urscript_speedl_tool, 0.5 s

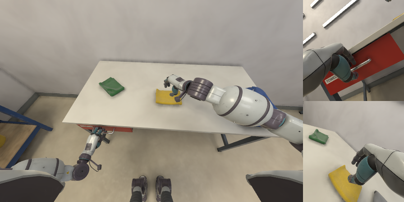R 118 507 449, -13 95 28, -38 -31 87, 45, tips 21 25 153, 30 90 155, 6 91 155. L -371 765 237, 5 71 70, -4 71 -71, 30, tips 21 -33 153, 30 -83 155, 6 -83 155. Base. Head 0 55. Camera 1488, 0 82 57, 100 0 0

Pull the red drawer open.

speedl(in_tool([0.000, 0.000, 0.000, 0.00, 0.00, 0.00]), a=5) # right
rq_move(158) # right
set_thumb([0.000, 0.000, 0.000]) # right
set_index([0.000, 0.000, 0.000]) # right
set_middle([0.000, 0.000, 0.000]) # right
speedl(in_tool([0.000, 0.001, 0.027, 0.00, 0.00, 0.00]), a=5) # left
rq_move(190) # left
set_thumb([0.000, 0.000, 0.000]) # left
set_index([0.000, 0.000, 0.000]) # left
set_middle([0.000, 0.000, 0.000]) # left
set_base([0.000, 0.000, 0.000])
set_head([0.00, 0.00])
